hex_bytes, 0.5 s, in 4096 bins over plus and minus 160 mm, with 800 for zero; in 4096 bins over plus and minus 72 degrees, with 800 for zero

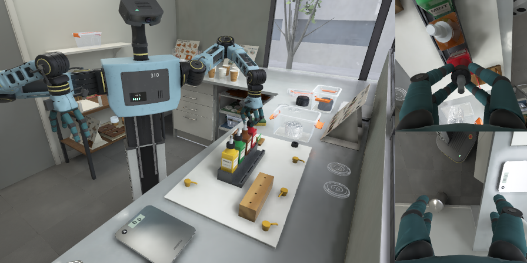R -426 364 726, 0 100 0, 84 0 -54, 112, tips 19 -66 131, 19 66 131, -19 66 131, -19 -66 131. L 260 485 1066, 0 100 0, -62 0 78, 23, tips 20 20 129, 19 -20 130, -19 -13 128, -19 15 129. Base. Camera 667, 0 45 89, 100 0 0

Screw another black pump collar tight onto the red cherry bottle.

8008008008008008000008008008008008008008008008008008008008047FE7CF8057FE2C19FC7E77FE80B80080C80D8007E4816800819813800800800
